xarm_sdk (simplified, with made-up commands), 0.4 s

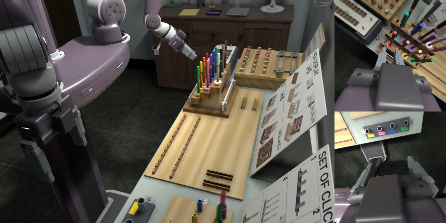R 250 -342 1094, 0 0 -100, 0 -100 0, 94. L 287 423 992, 62 31 -72, 44 -90 0, 23. Base. Camera 612 -634 1459, -33 76 -56, 93 35 -8
right.set_servo_cartesian([250.3, -342.0, 1094.4, 180.0, 0.1, 0.0])
right.set_gripper_position(850)
left.set_servo_cartesian([286.9, 423.1, 992.2, -179.7, -43.8, 26.0])
left.set_gripper_position(212)
base.move(0.0, 0.0, 0.0)

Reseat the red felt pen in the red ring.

right.set_servo_cartesian([250.5, -341.2, 1094.6, 180.0, 0.0, 0.0])
left.set_servo_cartesian([274.9, 411.2, 983.0, -179.3, -44.9, 28.9])
base.move(0.0, -0.1, 0.0)
